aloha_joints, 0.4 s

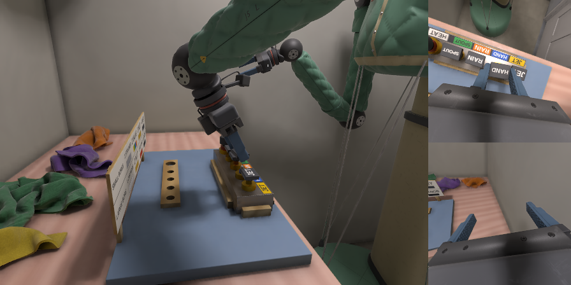R joints -6 8 -24 141 -26 -70 5, 595 -127 299, 93 -6 -37, 7 -94 34, 110. L joints 73 67 -102 104 101 -80 -124, 583 424 134, -44 -18 -88, -39 92 0, 40. Torso joints 886. Camera 577 941 322, 11 -94 -31, -99 -12 1
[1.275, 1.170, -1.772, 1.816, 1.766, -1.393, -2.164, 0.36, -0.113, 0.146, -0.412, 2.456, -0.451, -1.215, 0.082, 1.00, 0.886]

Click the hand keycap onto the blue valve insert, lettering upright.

[1.265, 1.148, -1.785, 1.822, 1.728, -1.405, -2.227, 0.31, -0.113, 0.145, -0.414, 2.457, -0.453, -1.215, 0.082, 1.00, 0.886]
